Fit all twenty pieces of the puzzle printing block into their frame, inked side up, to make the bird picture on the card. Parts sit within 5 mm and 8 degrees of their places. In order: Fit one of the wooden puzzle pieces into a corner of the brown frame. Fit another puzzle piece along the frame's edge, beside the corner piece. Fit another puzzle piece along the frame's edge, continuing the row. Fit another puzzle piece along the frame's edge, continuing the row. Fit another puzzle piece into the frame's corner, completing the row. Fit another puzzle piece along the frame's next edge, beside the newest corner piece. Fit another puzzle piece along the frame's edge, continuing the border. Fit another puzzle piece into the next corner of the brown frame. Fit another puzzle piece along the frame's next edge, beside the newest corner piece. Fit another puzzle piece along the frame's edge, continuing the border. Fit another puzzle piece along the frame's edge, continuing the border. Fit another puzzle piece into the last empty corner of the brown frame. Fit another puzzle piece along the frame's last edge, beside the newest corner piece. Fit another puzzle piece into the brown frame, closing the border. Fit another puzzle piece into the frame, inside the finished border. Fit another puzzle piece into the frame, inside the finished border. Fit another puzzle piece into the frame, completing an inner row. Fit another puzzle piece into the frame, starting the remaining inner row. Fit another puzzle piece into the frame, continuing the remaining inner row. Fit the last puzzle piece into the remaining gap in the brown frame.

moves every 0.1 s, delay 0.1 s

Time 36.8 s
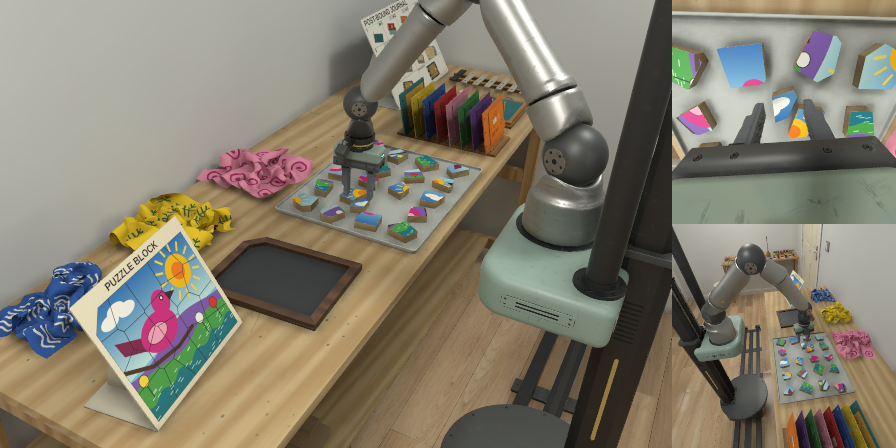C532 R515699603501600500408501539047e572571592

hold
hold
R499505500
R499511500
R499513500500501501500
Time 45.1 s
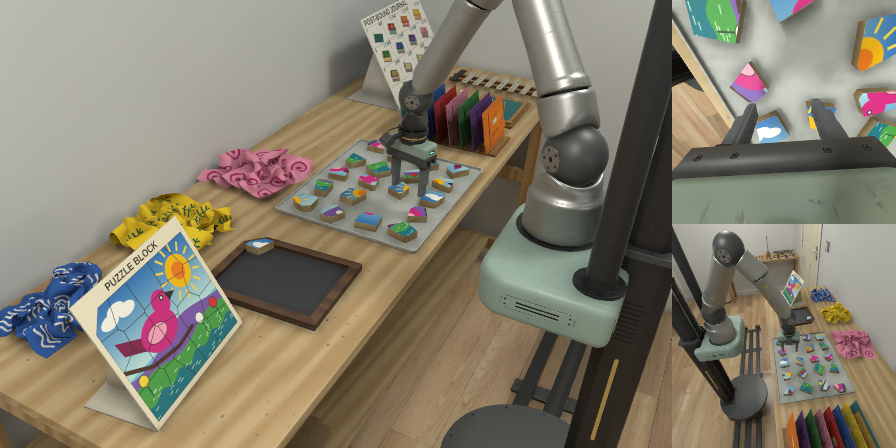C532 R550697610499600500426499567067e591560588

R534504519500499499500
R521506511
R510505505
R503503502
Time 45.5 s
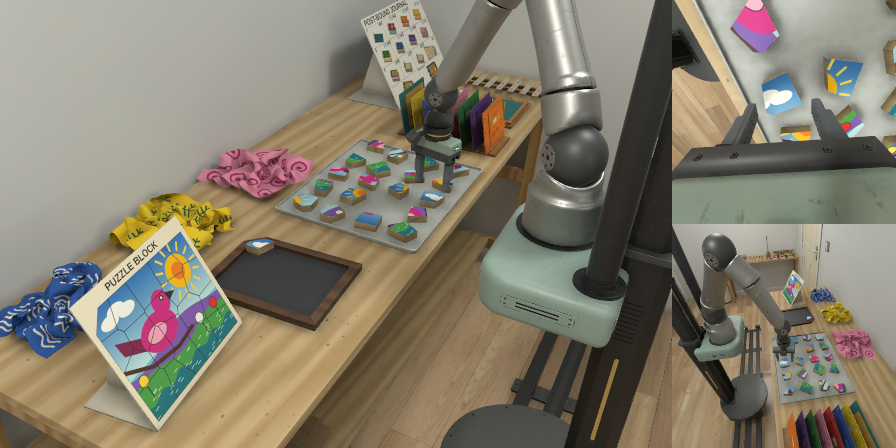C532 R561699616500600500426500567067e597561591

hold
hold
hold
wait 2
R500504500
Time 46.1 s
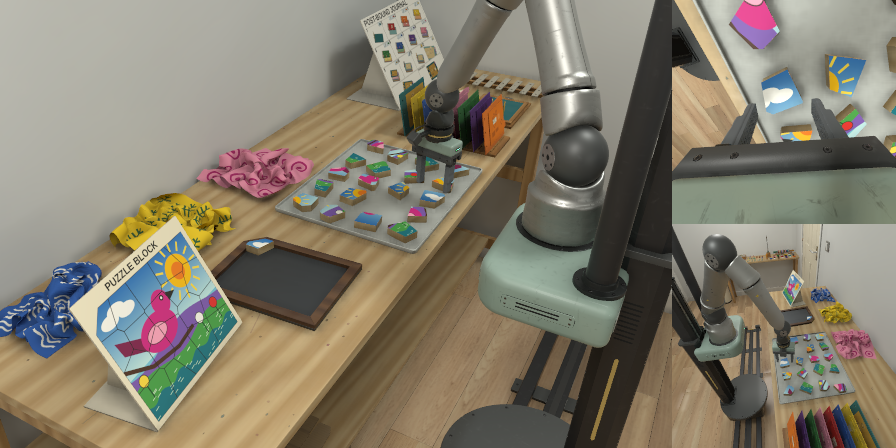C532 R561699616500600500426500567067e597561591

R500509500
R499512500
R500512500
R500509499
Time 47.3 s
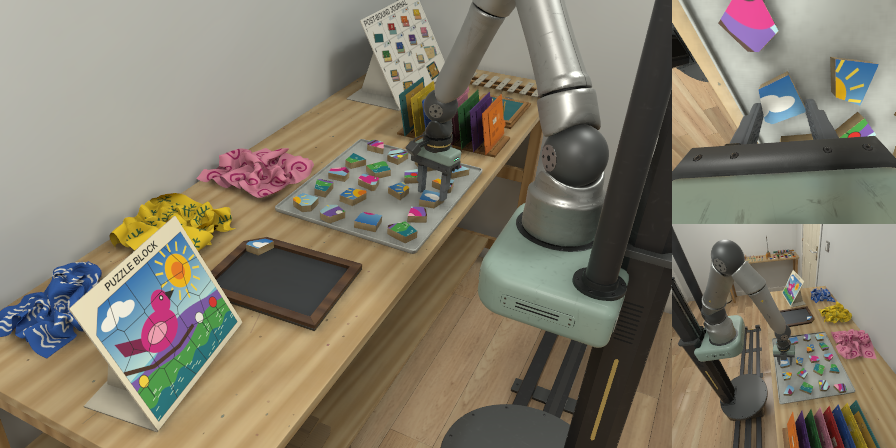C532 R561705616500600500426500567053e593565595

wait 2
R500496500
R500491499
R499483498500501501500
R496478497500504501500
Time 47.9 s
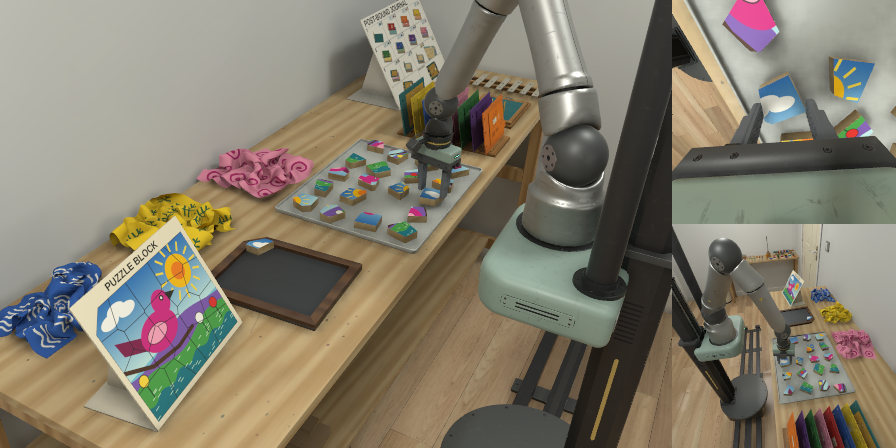C532 R561701616500600500426500567053e595562592

R487482492500513500500
R477489486499522500500
R468494480500530500500
R464498476500535500500
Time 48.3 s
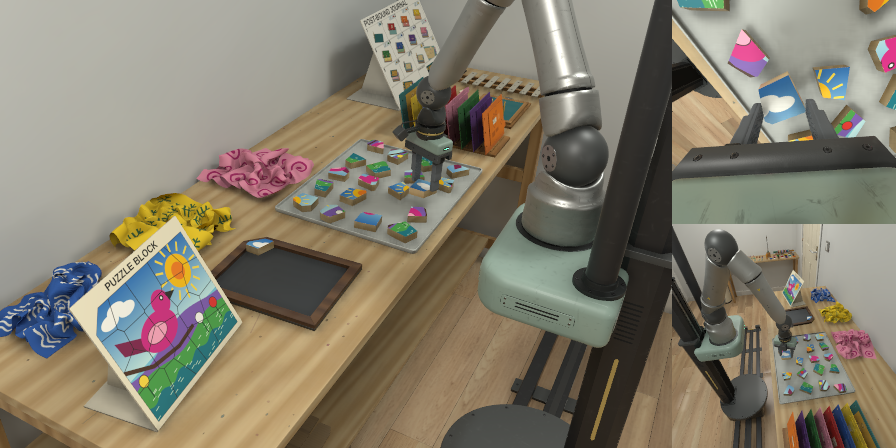C532 R552695610499600500451500587053e590558585

R461500474500537500500
R462500474500538500500
R462500474500538500500
R461500474500538500500
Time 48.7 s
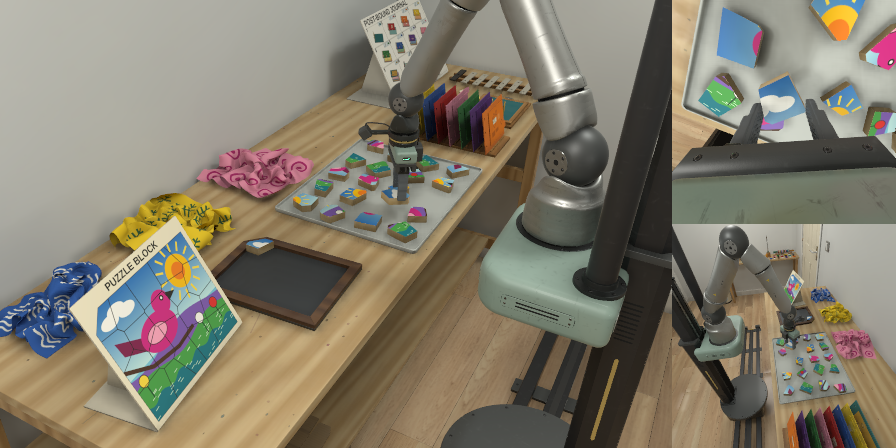C532 R535695598500600501506499600053e575559575

R461500474500538500500
R462500474500538501500
R462500474500538501500
R462500474499538500500e476507479
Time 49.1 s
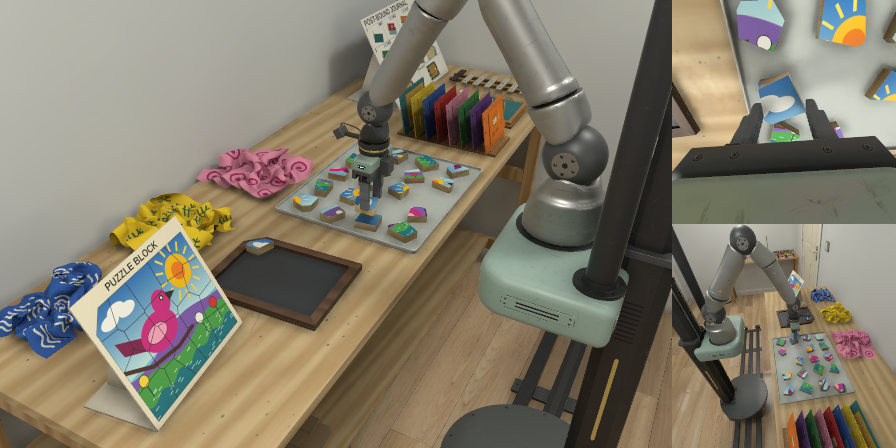C532 R518695586500600501560500580053e562561564

R462500474499538500500e476509478
R462500475500538500500e476510474
R461500474501538500500e477511473
R461500474500538501500e477512472
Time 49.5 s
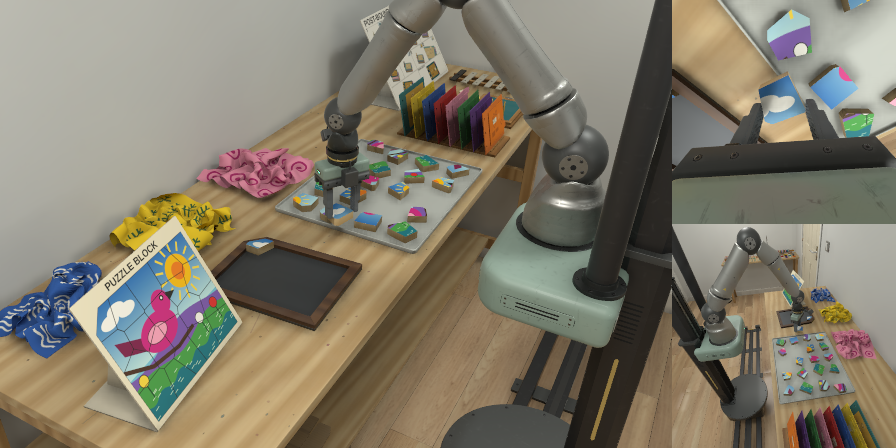C532 R501695575501600500594499533053e552565553

R462500475500538501500e478513471
R462500475500538500500e479515472
R462500474500538500500e480517472
R462500474500537501500
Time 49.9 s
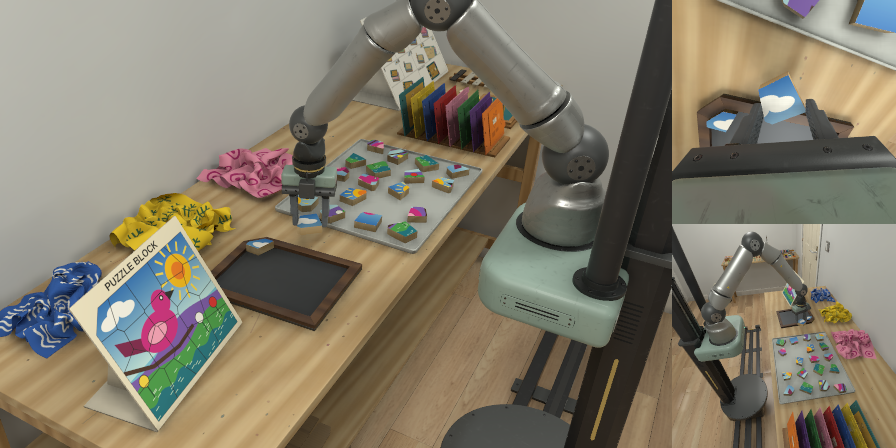C532 R484695563501600500597499475053e542572540

R463501475500537501500
R466503478500534500500
R474506483500525500500
R484507489500516501500
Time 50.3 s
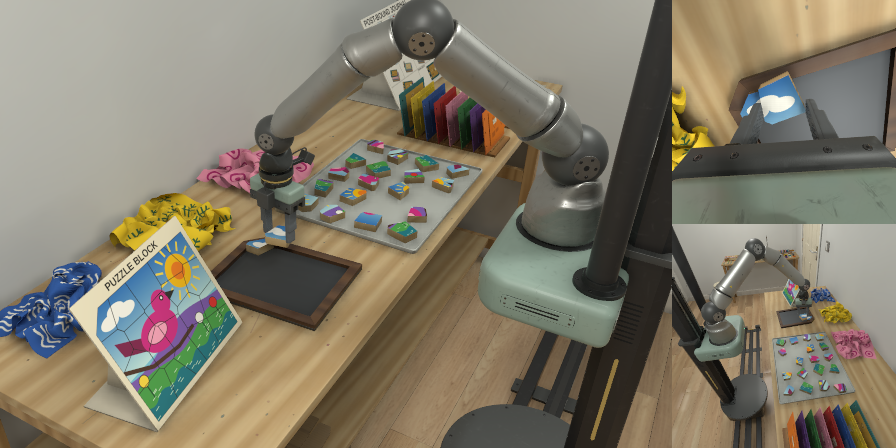C532 R469697553501600500574499433053e535581530

R493506495500508501500
R498504499
hold
hold
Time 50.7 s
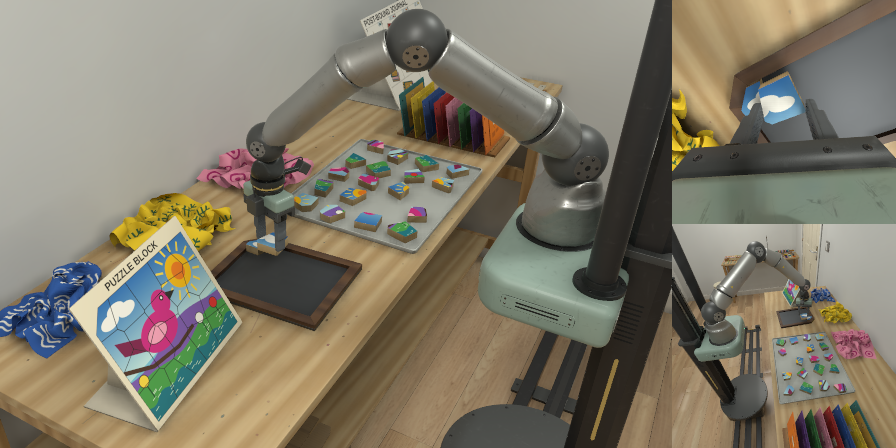C532 R468699552500600500569500428053e534583529

hold
R500501501
R501503500
R501504500
R500504500
R500504500
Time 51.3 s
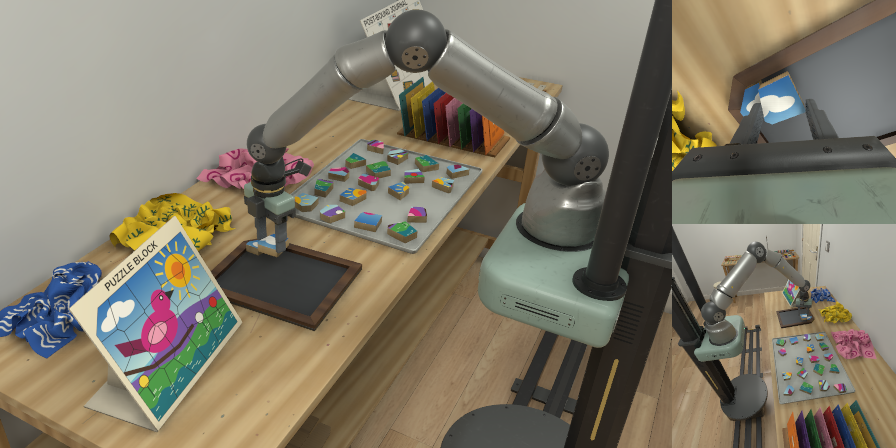C532 R468700552500600500569500428053e533583529

R500504500
R500505500
R499505501
R500504502
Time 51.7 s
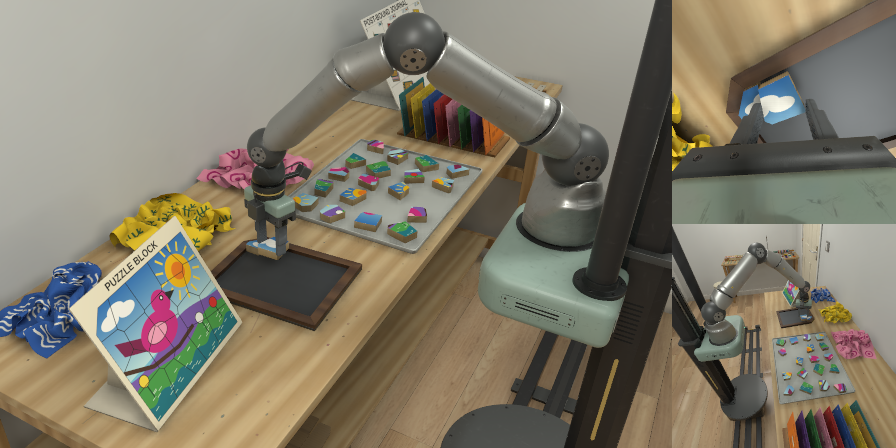C532 R468702552500600500569500428053e532585529

R500504502
R500504501
hold
hold
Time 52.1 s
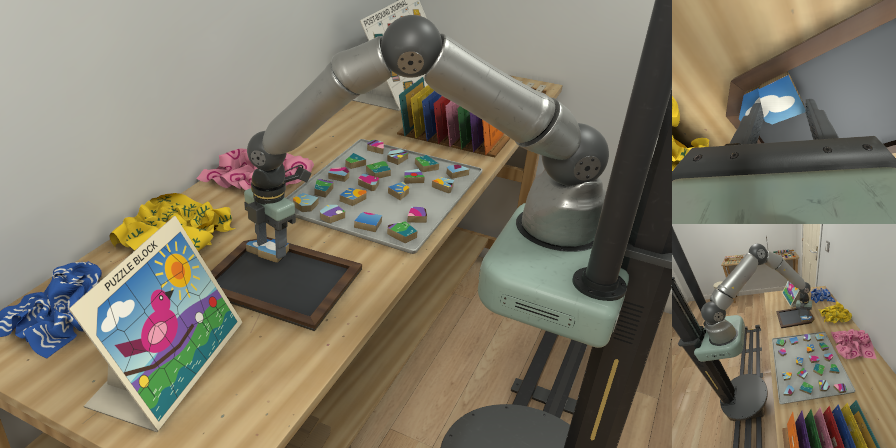C532 R468704552500600500569500428053e532585529

hold
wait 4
R500500499500500499513
hold
R499500500
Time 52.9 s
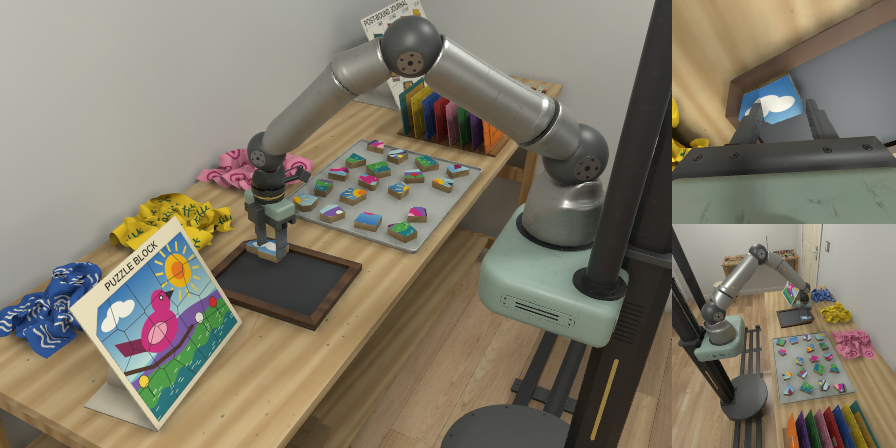C532 R468704552501600500569499428066e532586529

hold
hold
hold
R501497500
R501493500
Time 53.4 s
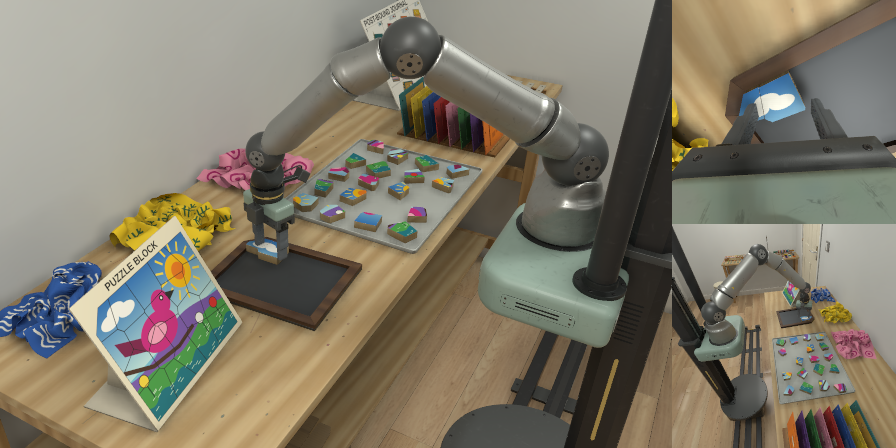C532 R467704552501600500569499428066e532585529

R502487501
R505484504500499500500
R516486511500496500500
R528491518500493500500
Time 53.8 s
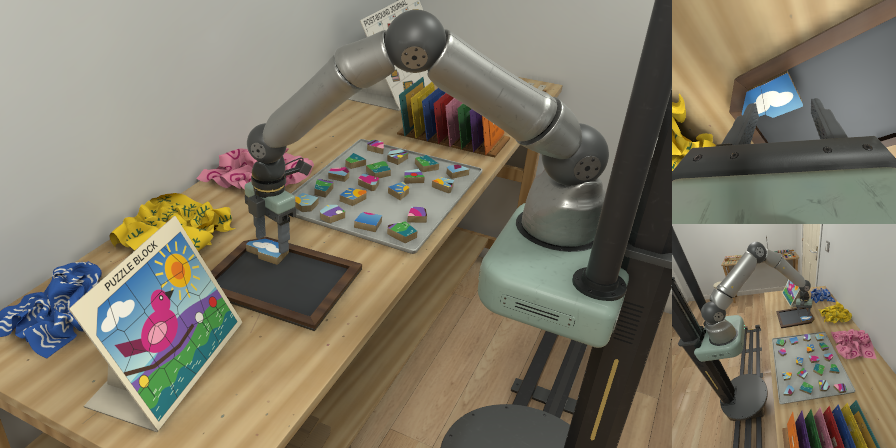C532 R469698553500600500570500429066e535580530

R539496525500491500500
R545499529500489500500
R548500531500489500500
R548500531500489500500
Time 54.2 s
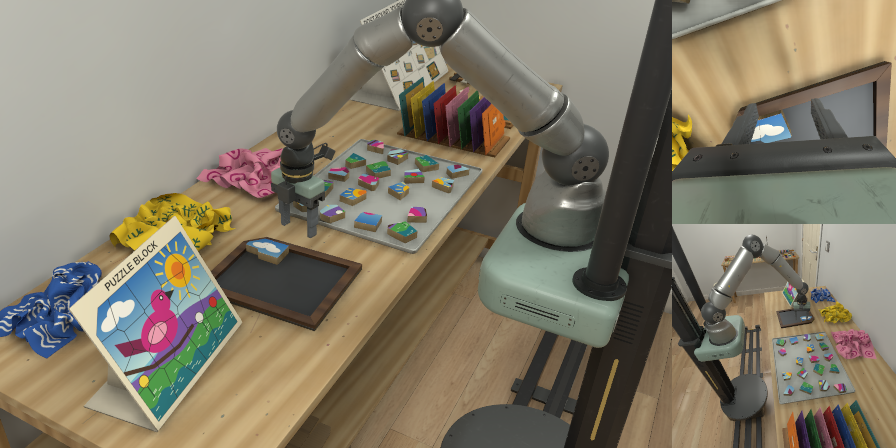C532 R487696565500600500580500440066e544570539

R548500531500488500500
R548500531500488499500
R546501530500489499500
R542502527500490500500
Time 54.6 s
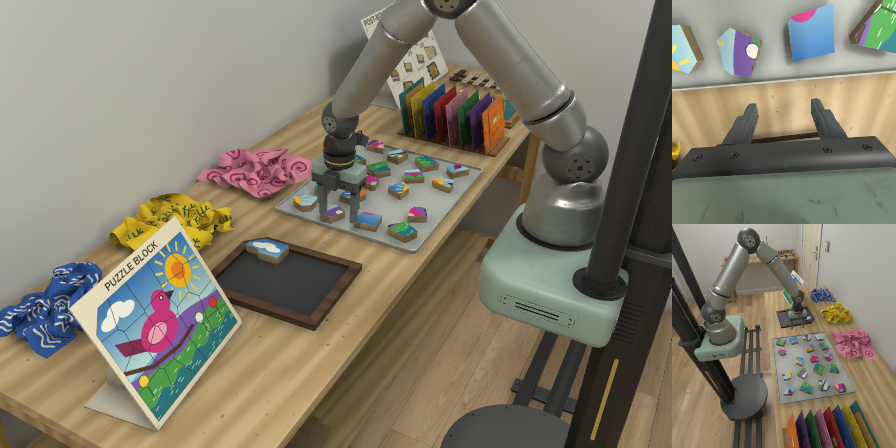C532 R508696579500600500589500455066e553564550

R532504520500492500500
R520506513500495499500
R508505506
R502503502
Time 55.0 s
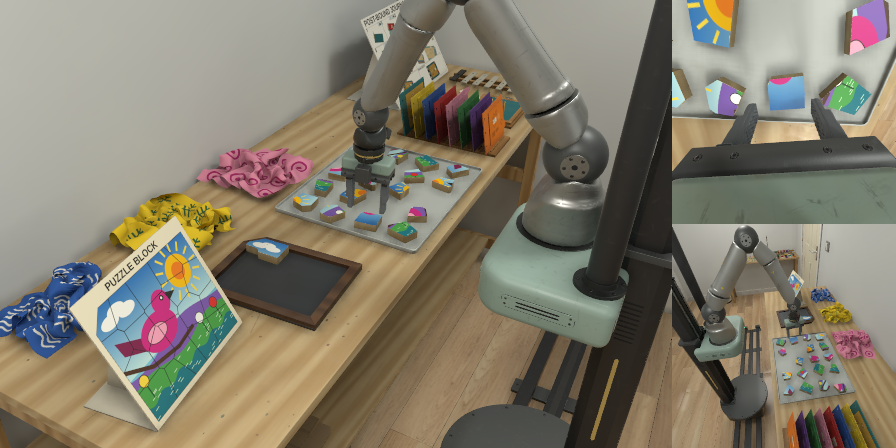C532 R520698587500600500594500465066e556562556

hold
hold
hold
R501505499
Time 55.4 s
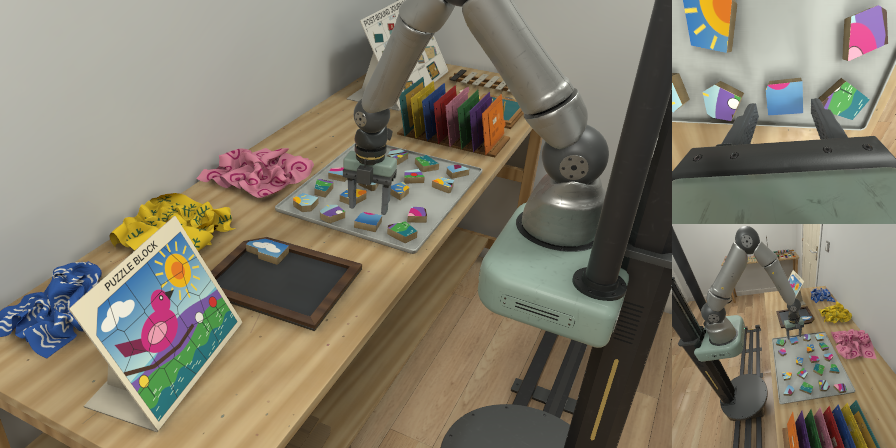C532 R521699587501600500593499464066e556563556

R501510499
R501512500
R500511500
R500509500500499501500
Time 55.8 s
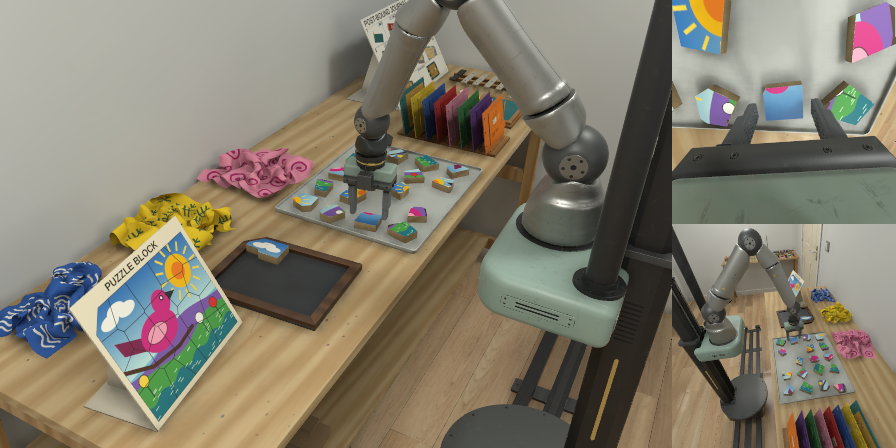C532 R521704587501600500593499464066e553565558

R500506500
R500503500
hold
hold
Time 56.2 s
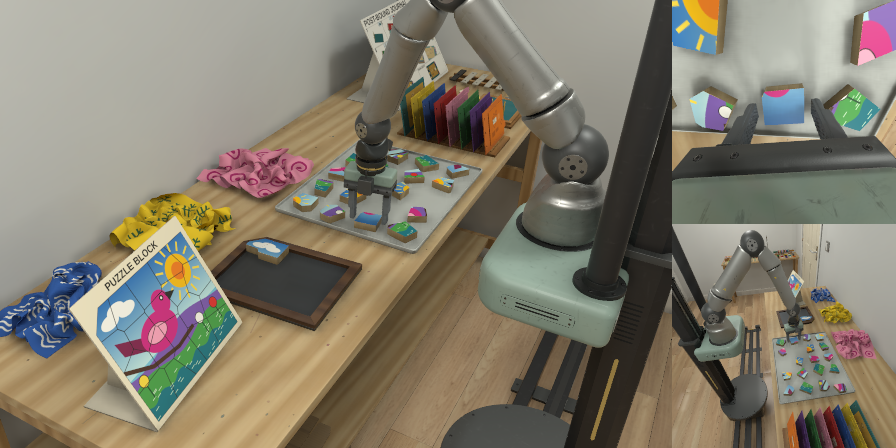C532 R521705587500600500594500465066e552566559

hold
R500500500500500500481
hold
hold
hold
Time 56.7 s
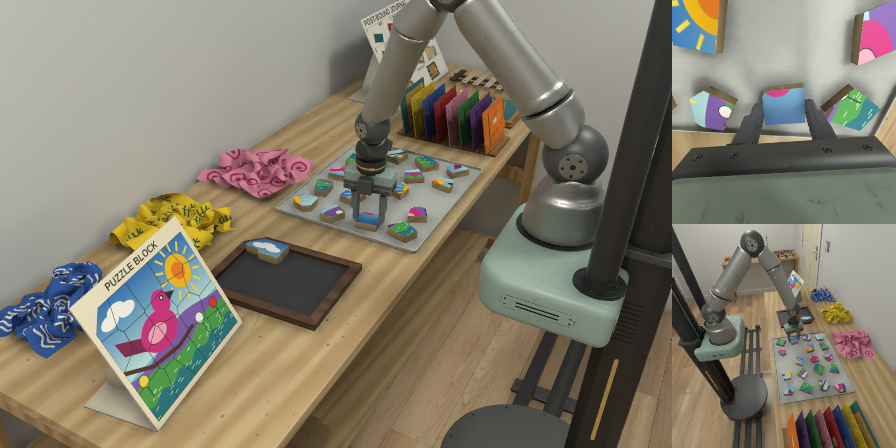C532 R521705587500600500594500465051e552566559

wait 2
R500496500
R500491500
R500483499500499500500
R498479498500496500500
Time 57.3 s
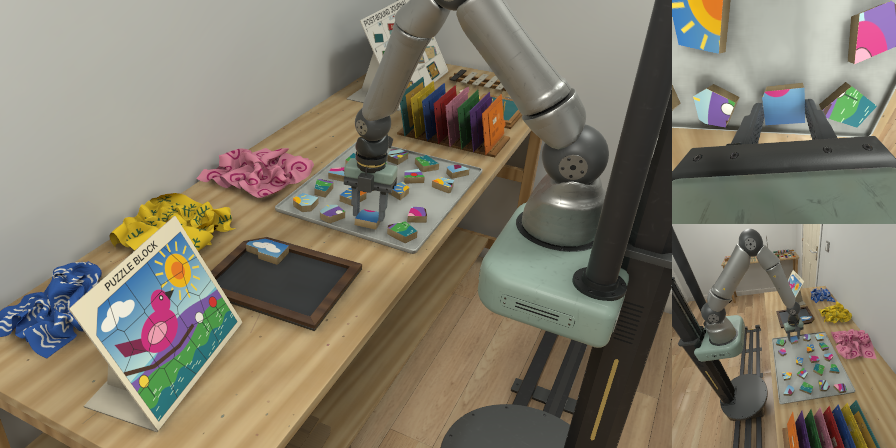C532 R521701587500600500594500466051e555564558

R494482495500488500500
R490488491500479499500
R486494488500471500500
R484499485500466500500
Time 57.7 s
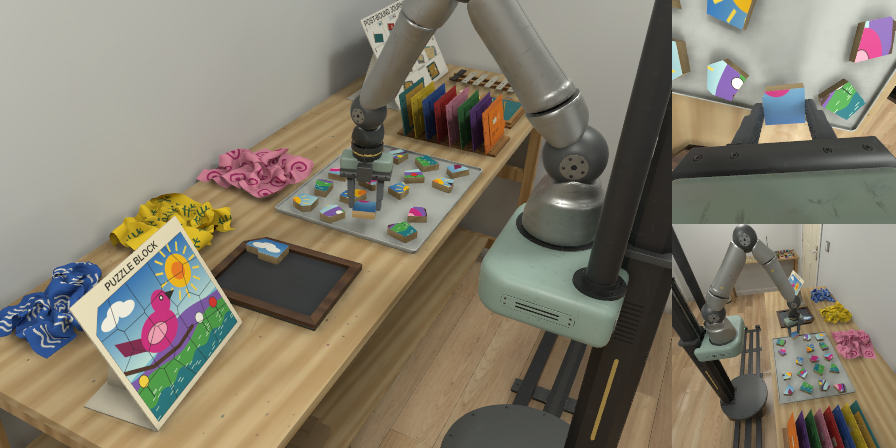C532 R517695583500600500600500495051e558561555

R484501485500465500500
R483500485500465500500
R483500485500464500500
R483500484500464500500
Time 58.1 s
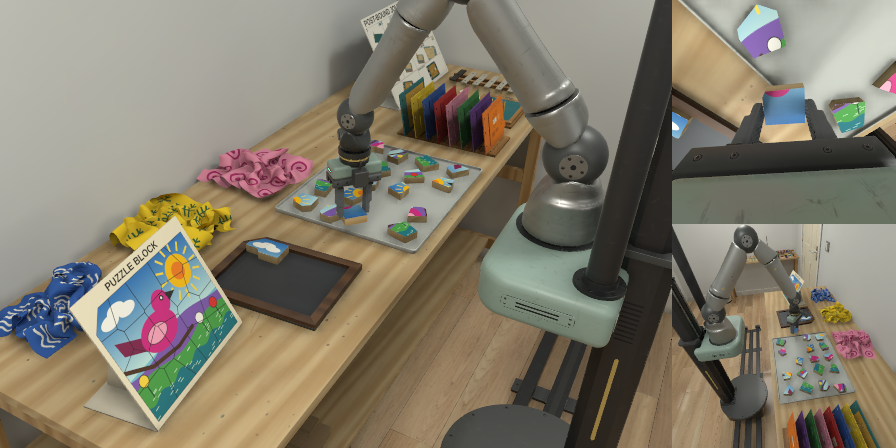C532 R509696577500600500588500548051e556562556

R484500484500464500500
R484500485500465501500
R483500485500465501500
R483500485500464500500
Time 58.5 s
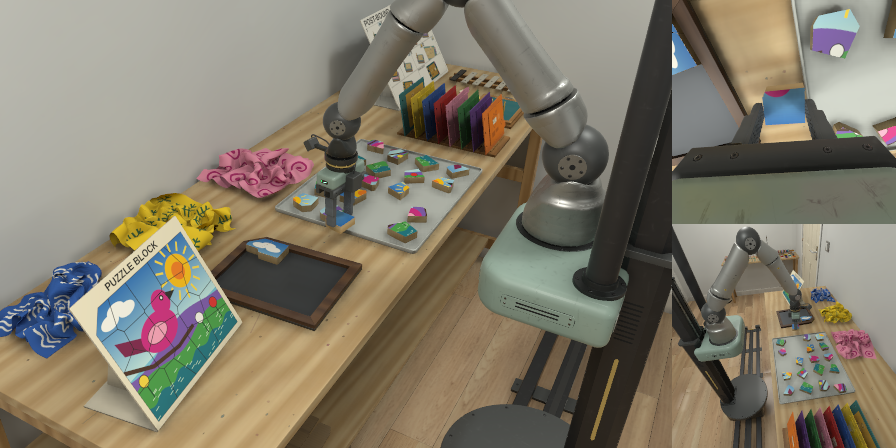C532 R502696570499600500549500587051e555564557

R483500485500464500500
R484500485500464500500e495507509
R483500485500464500500
R483500485500464500500
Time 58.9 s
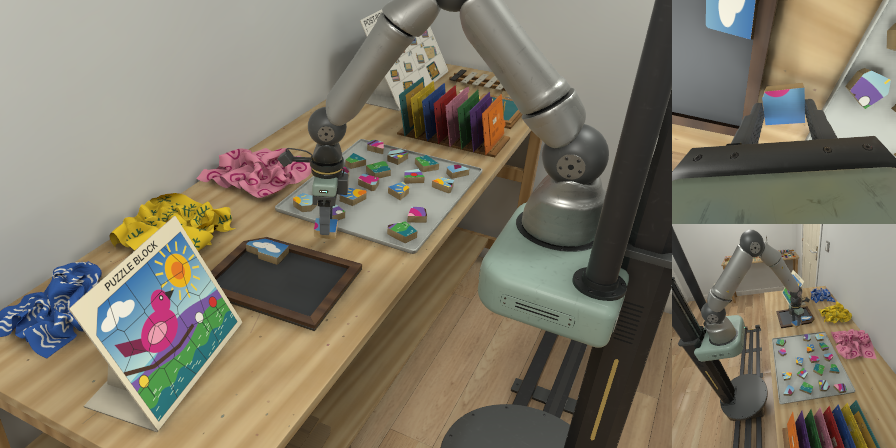C532 R495696563500600500495500600051e552567561

R484500484500464500500
R484499485500465500500
R483500485500465500500
R483501485500464500500
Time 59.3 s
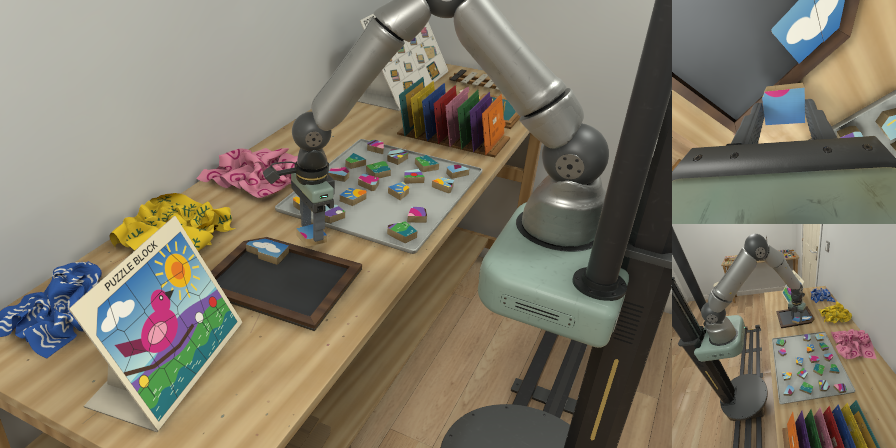C532 R487696556500600500443500582051e549571563

R484501485500465500500
R485502486500468500500
R489506490500477500500
R493508494500486501500
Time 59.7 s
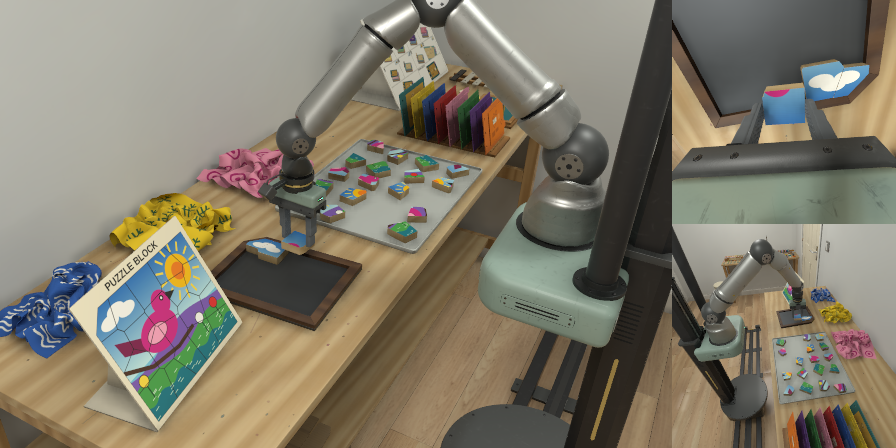C532 R481697550500600500412500548051e545576565

R497506497500493501500
R500503499500498500500
hold
hold
